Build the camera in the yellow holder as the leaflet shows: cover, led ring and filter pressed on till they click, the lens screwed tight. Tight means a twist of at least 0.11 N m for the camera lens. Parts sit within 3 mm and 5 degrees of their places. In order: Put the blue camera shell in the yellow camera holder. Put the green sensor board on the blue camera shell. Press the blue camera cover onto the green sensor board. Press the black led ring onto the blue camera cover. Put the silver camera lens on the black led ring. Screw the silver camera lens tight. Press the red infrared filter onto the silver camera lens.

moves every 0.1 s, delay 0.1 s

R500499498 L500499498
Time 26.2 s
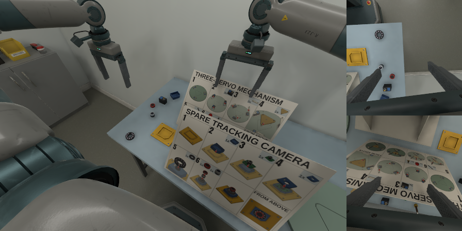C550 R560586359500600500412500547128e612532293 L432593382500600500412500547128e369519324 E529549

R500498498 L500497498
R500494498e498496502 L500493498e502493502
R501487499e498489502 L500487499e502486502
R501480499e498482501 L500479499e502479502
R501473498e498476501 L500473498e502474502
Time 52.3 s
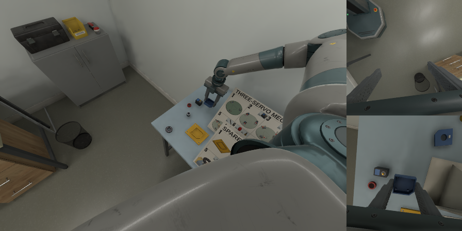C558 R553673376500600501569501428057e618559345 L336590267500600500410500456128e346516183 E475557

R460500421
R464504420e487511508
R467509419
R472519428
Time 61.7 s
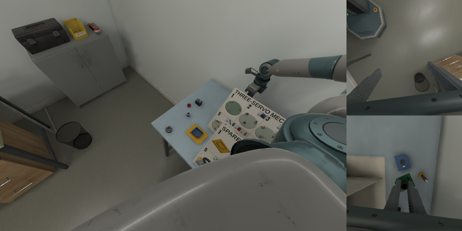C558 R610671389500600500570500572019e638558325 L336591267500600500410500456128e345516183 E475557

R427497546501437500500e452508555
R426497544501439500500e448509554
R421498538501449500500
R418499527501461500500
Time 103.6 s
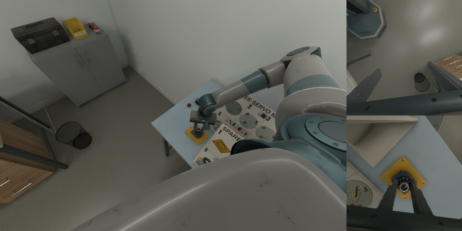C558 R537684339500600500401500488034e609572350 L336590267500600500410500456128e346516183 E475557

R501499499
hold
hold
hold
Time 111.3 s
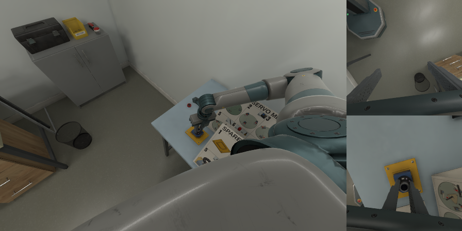C558 R537684339500600500599500512024e617588338 L336590267500600500410500456128e346516183 E475557

R501500499500555500500e501508495
hold
hold
hold
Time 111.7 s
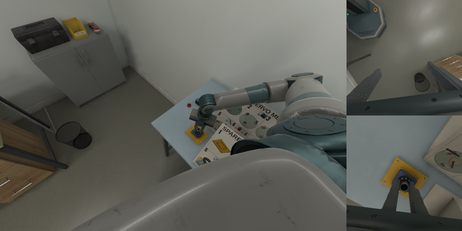C558 R537684339500600500590500456024e618589337 L336590267500600500410500456128e346516183 E475557

hold
hold
R501500500500494500510
R501500500500484500500
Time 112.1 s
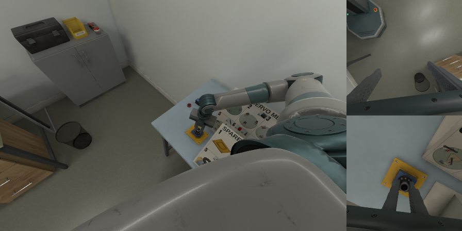C558 R537684339500600500590500456032e618589337 L336590267500600500410500456128e346516183 E475557

R501499500500465500500
R500499499500446500500
R500499499500433500500e495489510
R500499499500426500500
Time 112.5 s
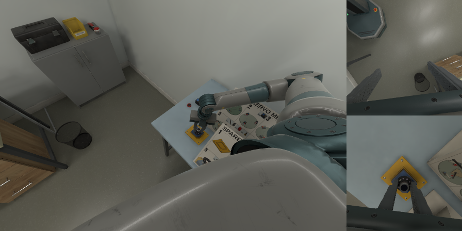C558 R537684339500600500600500501034e617588338 L336590267500600500410500456128e346516183 E475557

R501499500500423500500
R501499500500422500500
R501500499500422500500e495488510
R501500499500422500500
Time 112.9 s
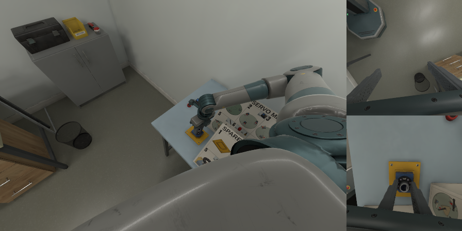C558 R537684339500600500560500580034e616584341 L336590267500600500410500456128e346516183 E475557

R501499499500422500500
R500499500500422500500
R501499500499423500500e493487510
R501499499499423500500
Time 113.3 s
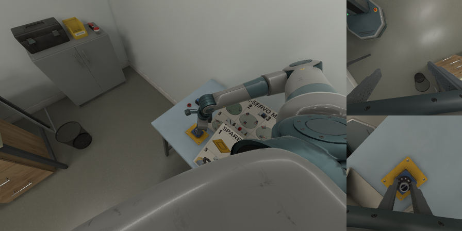C558 R537684339500600500482500598034e614581344 L336590267500600500410500456128e346516183 E475557

R501499499500422500500e492485511
R501499499500422500500
R501499499500422500500
R501500500500422500500e489485512
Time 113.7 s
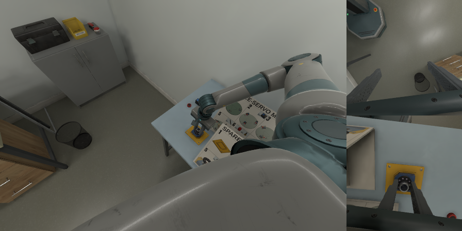C558 R537684339500600500415500553034e612577347 L336590267500600500410500456128e346516183 E475557

R501500499500422500500
R501500500500426500500
R501499499500445499500
hold
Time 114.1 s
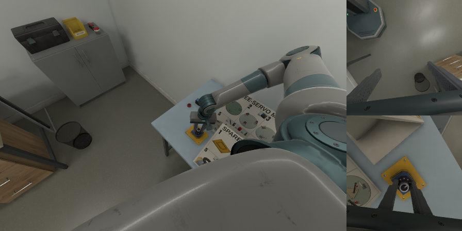C558 R537684339500600500401500488034e609572350 L336590267500600500410500456128e346516183 E475557

hold
R501499499500496500500
hold
hold
